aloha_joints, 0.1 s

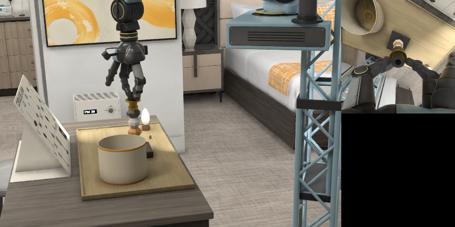R joints -40 40 -22 129 -133 -19 -163, 516 174 239, 0 -1 -100, 78 -63 0, 36, tips 0 -31 176, 30 125 157, 0 29 178, -30 125 157. Torso joints 769. Camera -218 1822 683, 33 -90 -28, -94 -33 -3
[-0.698, 0.706, -0.377, 2.247, -2.327, -0.327, -2.844, 0.24, 0.000, -0.031, 0.176, 0.030, 0.125, 0.157, 0.000, 0.029, 0.178, -0.030, 0.125, 0.157, 0.769]

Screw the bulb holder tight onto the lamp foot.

[-0.697, 0.706, -0.377, 2.247, -2.327, -0.327, -2.844, 0.18, 0.000, -0.025, 0.176, 0.030, 0.125, 0.157, 0.000, 0.024, 0.178, -0.030, 0.125, 0.157, 0.769]
